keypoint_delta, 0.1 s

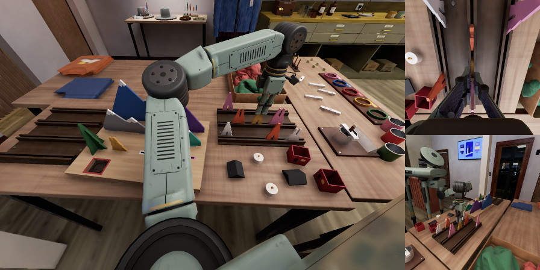R 236 360 476, 0 100 0, 6 0 100, 5. Base. Camera 1309, 0 73 68, 100 0 0

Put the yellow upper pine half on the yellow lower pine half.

R500489500500500505500500495 B500500500
